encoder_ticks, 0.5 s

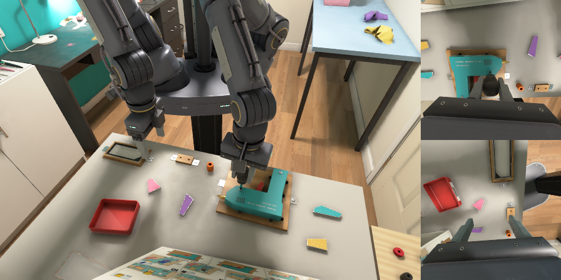R joints -10 28 0 122 -33 38 -32, 371 -160 149, 0 0 -100, -94 35 0, 80. L joints -53 67 -58 97 46 52 136, 472 76 112, -3 -2 -100, -44 -90 3, 31. Torso joints 558. Base. Camera 850 -16 616, -72 2 -70, 6 100 -2
1930,2367,2042,3439,1676,2479,1685,80,1443,2815,1385,3147,2569,2637,3595,31,558,0,0,2048

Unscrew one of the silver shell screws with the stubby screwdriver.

1930,2367,2042,3440,1675,2477,1686,80,1430,2808,1373,3150,2564,2646,3576,0,558,0,0,2048
